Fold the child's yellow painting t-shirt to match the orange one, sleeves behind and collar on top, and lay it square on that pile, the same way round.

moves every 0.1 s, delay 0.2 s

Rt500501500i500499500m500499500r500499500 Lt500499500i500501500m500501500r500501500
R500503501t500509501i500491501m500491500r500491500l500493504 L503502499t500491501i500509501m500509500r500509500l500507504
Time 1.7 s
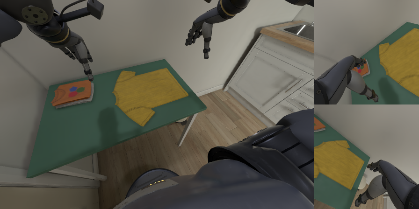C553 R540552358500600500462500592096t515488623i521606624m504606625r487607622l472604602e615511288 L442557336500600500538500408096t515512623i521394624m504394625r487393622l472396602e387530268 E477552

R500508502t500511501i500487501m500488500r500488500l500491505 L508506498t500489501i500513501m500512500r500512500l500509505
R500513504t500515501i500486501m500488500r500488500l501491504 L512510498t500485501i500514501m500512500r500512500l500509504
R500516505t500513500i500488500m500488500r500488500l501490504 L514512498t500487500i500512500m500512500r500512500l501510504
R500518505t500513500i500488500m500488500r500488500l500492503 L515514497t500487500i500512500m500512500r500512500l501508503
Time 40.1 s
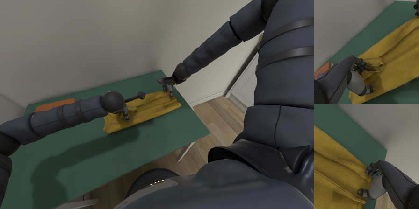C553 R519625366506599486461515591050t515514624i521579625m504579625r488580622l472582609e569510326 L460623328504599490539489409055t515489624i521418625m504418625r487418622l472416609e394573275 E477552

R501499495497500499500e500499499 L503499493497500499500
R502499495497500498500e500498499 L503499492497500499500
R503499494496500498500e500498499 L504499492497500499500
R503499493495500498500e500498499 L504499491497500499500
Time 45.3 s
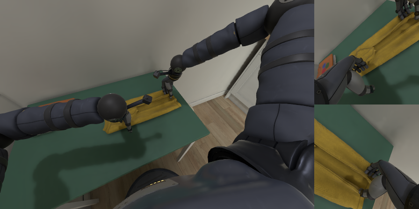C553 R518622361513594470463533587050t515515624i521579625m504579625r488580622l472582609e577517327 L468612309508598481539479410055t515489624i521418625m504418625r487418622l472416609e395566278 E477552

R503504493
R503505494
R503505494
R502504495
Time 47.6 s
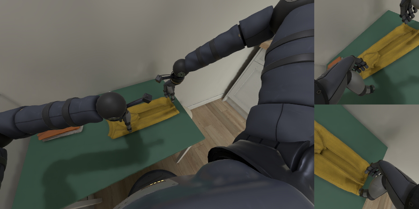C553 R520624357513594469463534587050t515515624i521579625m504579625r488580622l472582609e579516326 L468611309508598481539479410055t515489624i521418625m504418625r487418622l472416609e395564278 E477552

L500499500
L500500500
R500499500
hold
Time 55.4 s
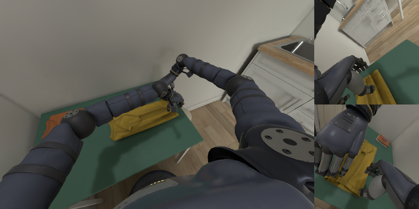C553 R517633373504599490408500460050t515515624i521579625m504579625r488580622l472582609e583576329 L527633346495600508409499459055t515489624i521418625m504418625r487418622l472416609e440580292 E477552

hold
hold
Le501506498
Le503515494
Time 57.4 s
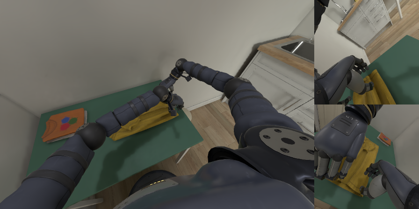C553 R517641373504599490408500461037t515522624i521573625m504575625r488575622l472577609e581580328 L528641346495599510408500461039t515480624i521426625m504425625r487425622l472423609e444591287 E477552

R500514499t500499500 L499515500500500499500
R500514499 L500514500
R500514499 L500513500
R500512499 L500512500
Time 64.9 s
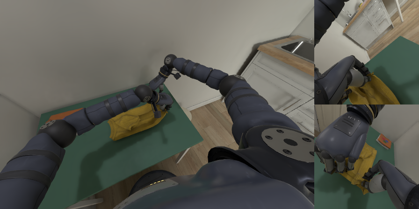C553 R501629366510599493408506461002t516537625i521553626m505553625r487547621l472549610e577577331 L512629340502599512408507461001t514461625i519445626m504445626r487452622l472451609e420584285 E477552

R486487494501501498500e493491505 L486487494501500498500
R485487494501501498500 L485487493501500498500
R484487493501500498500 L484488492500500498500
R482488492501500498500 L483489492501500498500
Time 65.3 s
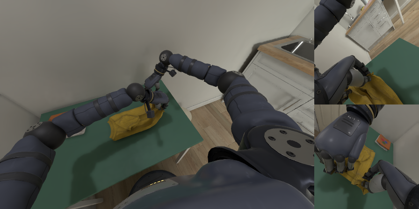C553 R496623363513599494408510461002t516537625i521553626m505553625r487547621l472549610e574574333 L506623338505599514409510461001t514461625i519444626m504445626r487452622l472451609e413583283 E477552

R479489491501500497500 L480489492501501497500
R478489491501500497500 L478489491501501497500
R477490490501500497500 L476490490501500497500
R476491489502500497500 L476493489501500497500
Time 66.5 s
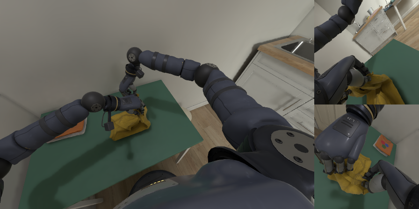C553 R465617351526596500411524462002t516537625i521553626m505553625r487547621l472549610e547569338 L476617326518596519411524462001t514461625i519444626m504445626r487452622l472451609e384584259 E477552

R480510491501500498500 L480510492501500498500
R482510492501500498500 L482510492501500498500
R484511493501500498500 L484512493
R485513494502500498500 L485513494500500498500
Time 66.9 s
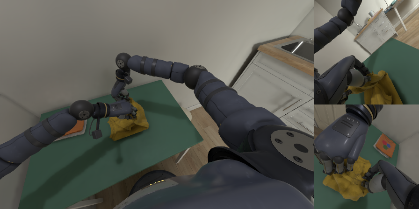C553 R456622347530595501412528462002t516537625i521553626m505553625r487547621l472549610e537571337 L467622322522595521412529463001t514461625i519444626m504445627r487452622l472451609e379585249 E477552

R486514494 L486514494501500498500
R487514494501500499500 L487514495501500498500
R489514495501500498500 L489515495
R490514496 L490514495500500499500
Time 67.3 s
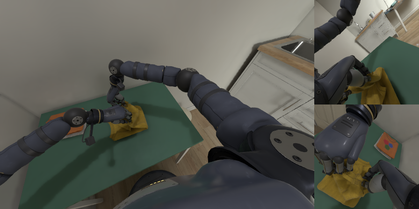C553 R450628345532595503412531463002t516537625i521553626m505553625r487547621l472549610e530573335 L461628320525594522413531463001t514461625i519444626m504445627r487452622l472451609e377588242 E477552

R491513496500500499500 L491514496501500499500
R492512497501500499500 L493513497501500499500
R494511497501500499500 L494511497
R495510498 L494510498500499499500
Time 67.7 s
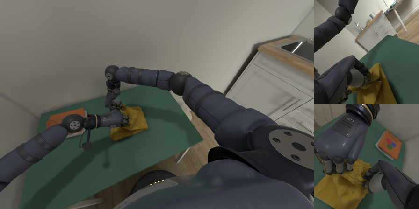C553 R446634343535594503413533463002t516537625i521553626m505553625r487547621l472549610e525575332 L457634318526594523413533463001t514461625i519444626m504445627r487452622l472451609e376590237 E477552

R497506499 L497506499
hold
hold
hold
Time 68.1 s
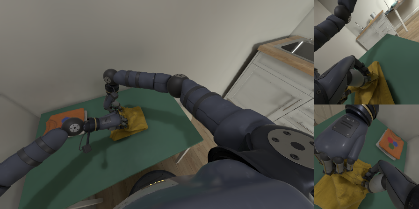C553 R445636343535594503413534463001t516537625i521553626m505553625r487547621l472549610e523576331 L456637318527593523414534463001t514461625i519444626m504445627r487452622l472451609e376591235 E477552

hold
R498502499 L498502499
R497505498 L496504498
R495507498 L495506497
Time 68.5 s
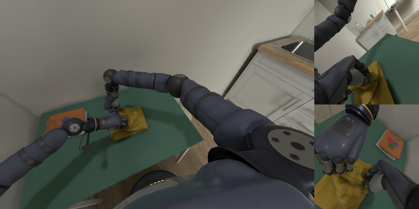C553 R444637343535594503413534463002t516537625i521553626m505553625r487547621l472549610e523577331 L456637318527594523414534463001t514461625i519444626m504445627r487452622l472451609e376591235 E477552

R494507498500499500500 L494507497500501501500
R494508497 L494508496
R494510497 L494509496
R494510497500500501500e494502497 L494510496499500501500
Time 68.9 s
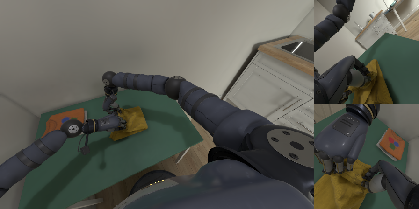C553 R442640342535594503414534463002t516537625i521553626m505553625r487547621l472549610e520578330 L453640316526594523413533464001t514461625i519444626m504445627r487452622l472451609e376592233 E477552

R494510498500500502500e496502497 L494510497499500502500e498497499
R494509499499500503500 L495510497499500503500
R495509498499500503500 L495508498499499503500
R496507499499500503500 L496507498499500502500
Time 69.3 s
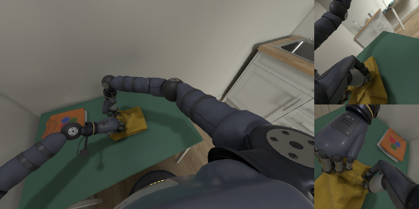C553 R439645341533594503413531462002t516537625i521553626m505553625r487547621l472549610e518580328 L450644315524595522412531463001t514461625i519444626m504445627r487452622l472451609e376591232 E477552

R498505499499500502500 L498506498499500502500
R499503500
R499501500
L500500500
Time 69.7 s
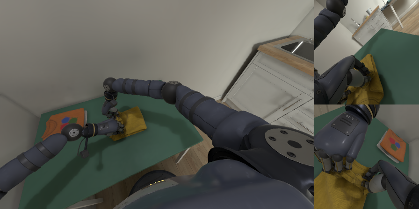C553 R438647340530595502412528462001t516537625i521553626m505553625r487547621l472549610e517581327 L449647314521596521412528462001t514461625i519444626m504445627r487452622l472451609e376591232 E477552

hold
hold
R500500500499500501500t502527488i499486494m499496498r500504501l499504501 L499499499499500501500t504473487i501515494m501507496r500496501l499496501
R499499499499500503500t500504497i500507500m499511500r499518503l497516502 L498499499499500502500t502497497i502496499m500491499r499482502l497482503
R497499499499500504500t499478501i500525501m499521501r498531502l498530501 L497499498498500503500t501522500i501478500m500477499r498469502l498470502
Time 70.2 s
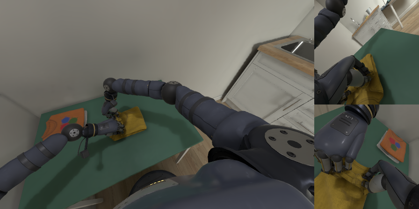C553 R438647340530595501412528462002t516537625i521553626m505553625r487547621l472549610e517582327 L449647314521596521411527462001t514461625i519444626m504445627r487452622l472451609e376591232 E477552

R497499499498500504500t499471500i500525500m500524500r500528500l501531499 L497500498498500504500t501528500i499473499m500474499r500472500l500470500
R497499498498500503500t499469500i500520499m500518500r502517498l502521498 L497499498498500504500t500533500i499476499r502484498
R497499499499500503500t500485499i500512498m500513500r502508498l502511498 L496499499498500504500t500517499i500488499m500490499r502492498l502492498
R496499498498500504500t500496500m500507500r501506499l502505499 L496499499499500504500t500507500i500496500r501494499l502495498
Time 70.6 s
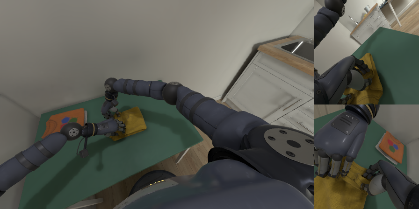C553 R436647340524597499411522461043t515517625i521576627m504575626r486577623l470580611e519583327 L448647313516597518410522462043t515480625i521422626m504422626r486423623l470421611e375589233 E477552

R497499498498500504500 L497499498499500504500
R497499498498500504500t500501500i500501500l501501500 L497499498498500503500t500499500i500501500l501497499
R497499499498500504500 L497499499498500503500
R497499499499500504500 L497499499498500504500
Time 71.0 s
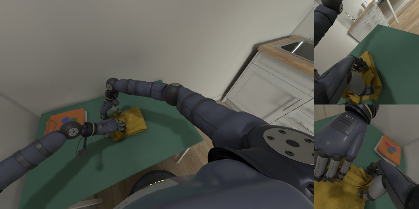C553 R435646339519598497410516461060t515509625i521585625m504584625r487584622l473587609e520584327 L446646313510598516409516461061t515492625i521415625m504416625r487416622l472414609e374588234 E477552

R497499499499500504500 L498499498498500504500
R497499499498500504500 L497499498498500504500
R497499498498500504500 L497499499499500504500
R497499498498500504500 L497499499499500504500
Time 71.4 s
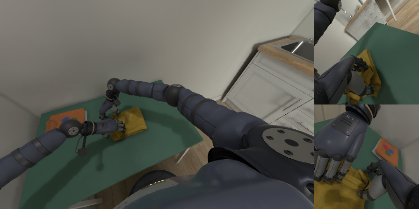C553 R433646339513599495409510460060t515509624i521585625m504584625r487584622l473587609e521586327 L444646312505599513408510461060t515491624i521416625m504416625r487416622l473413609e374586235 E477552

R497500498498500503500 L497499498498500503500
R497500499498500503500 L497499498498500503500
R497499498499500504500 L497499498498500504500
R498499499499501503500 L498500499
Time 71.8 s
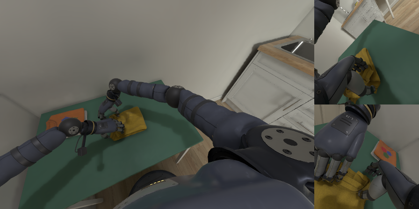C553 R431646338508599492408504460060t515509624i521585625m504584625r487584622l473587609e521587326 L442646311500599511408504461060t515491624i521416625m504416625r487416622l473413609e374585236 E477552

hold
hold
hold
hold
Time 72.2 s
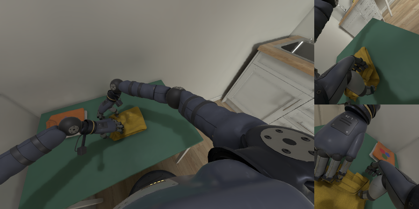C553 R431646337504599490408500461060t515509624i521585625m504584625r487584622l473587609e522588326 L442646311497599510408501461060t515491624i521416625m504416625r487416622l473413609e374585237 E477552

R500501498 L500498500
R499502497 L501496500500500501500
R499504497500499500500 L502494500
R498504497 L502493500
R498503496 L502492500
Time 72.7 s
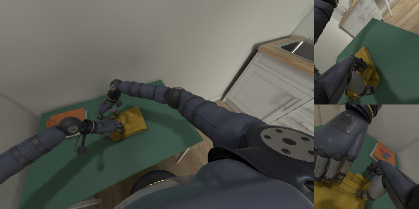C553 R430646337504599490408500461060t515509624i521585625m504584625r487584622l473587609e522589326 L442645311496599510408500461060t515491624i521416625m504416625r487416622l473413609e373584237 E477552

R497502495 L503492500
R497502494 L503492500500499500500
R496501494 L503492500
R495500494 L504492499500498501500
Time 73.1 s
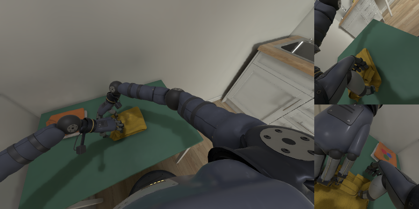C553 R429648335504599490408500460060t515509624i521585625m504584625r487584622l473587609e521589325 L443641311496599510408500461060t515491624i521416625m504416625r487416622l473413609e373583238 E477552

R495500493 L504491499500498501500
R495500493 L504491499500498500500
R495500493 L505492499500497500500
R495500494 L505493499500497500500
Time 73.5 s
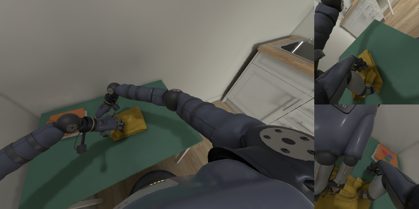C553 R427648332504599490408500460060t515509624i521585625m504584625r487584622l473587609e519590324 L444638311495599510409499458060t515491624i521416625m504416625r487416622l473413609e373582238 E477552

R495500495 L505493499500498500500
R496500496 L504493498500498500500
R496500496 L504494498500498500500
R497500496e498497501 L504496499500498500500
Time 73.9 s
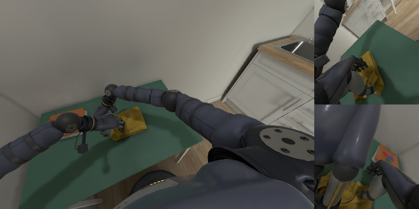C553 R425648330504599490408500460060t515509624i521585625m504584625r487584622l473587609e518590323 L446635310494599509411499455060t515491624i521416625m504416625r487416622l473413609e373582239 E477552

R497500497 L503497499
L502498499
hold
hold
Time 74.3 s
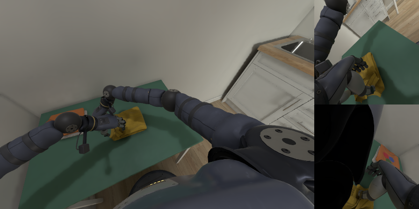C553 R423648328504599490408500460060t515509624i521585625m504584625r487584622l473587609e517589323 L448633310494599509412499453060t515491624i521416625m504416625r487416622l473413609e373582239 E477552

L500500500
hold
R498497503 L501500500499500500500
R494493506500501501500 L502500499
R492490509e491487502 L503501499499501500500
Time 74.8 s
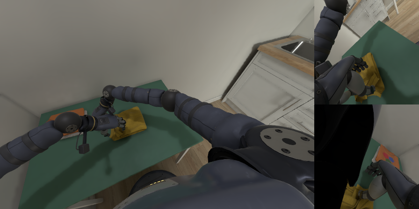C553 R423648328504599490408500460060t515509624i521585625m504584625r487584622l473587609e516589323 L448633309494599509412499453060t515491624i521416625m504416625r487416622l473413609e373582239 E477552

R492490511500501500500e489482503 L503502499499502501500
R493489514500503499500e490482502 L503502500498502501500
R495489515499505499500e492485502 L503502500498502501500
R499488518499507499500 L503502501498502501500
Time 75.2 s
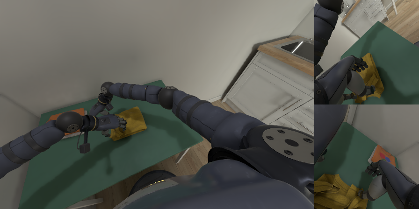C553 R420644333504599490408500462060t515509624i521585625m504584625r487584622l473587609e512582324 L449633309493600507411498454060t515491624i521416625m504416625r487416622l473413609e374582241 E477552

R504488521499508499500 L502503501498501501500
R510488526499510498500 L501503502498501502500
R515488528499511498500 L501504503498502502500
R519490527499511498500 L500505504498502502500
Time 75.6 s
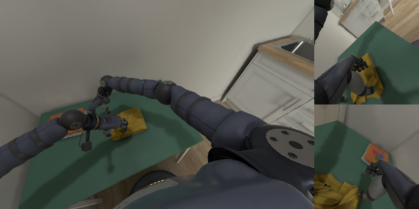C553 R420639341504599488404501472060t515509624i521585625m504584625r487584622l473587609e513578326 L450635309492600504410495456060t515491624i521416625m504416625r487416622l473413609e375582244 E477552

R522491526499511498500 L500506504497501503500
R524493521498513497500 L500505505497501503500
R525496516497514497500 L500505505498501502500e503496510
R526498513497514498500 L499505506498501502500e504497510
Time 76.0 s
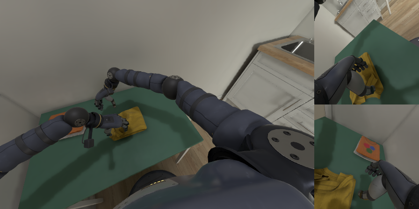C553 R429634353505599486401504489060t515509624i521584625m504584625r487584622l473587609e522576331 L450637311488599501409489459060t515491624i521416625m504416625r487416622l473413609e377583248 E477552

R527498512497515498500 L499504507498501502500
R528498511497515498500 L499504508497500502500
R528499511497515498500 L498504509497500503500
R526499511497515498500 L497504509498500503500
